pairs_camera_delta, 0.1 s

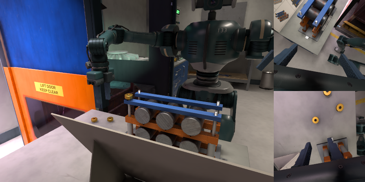R -137 32 687, 3 95 32, 51 -29 81, 42. L 424 -67 528, -52 77 36, 18 -31 93, 110. Base. Camera 417, -2 -95 -31

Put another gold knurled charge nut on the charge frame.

R: position x=-23 y=+52 z=+31 rotation rx=+0.2 ry=+7.6 rz=+2.5 | L: position x=+0 y=+0 z=+0 | base forward=+0 left=+0 turn_left=+0.0
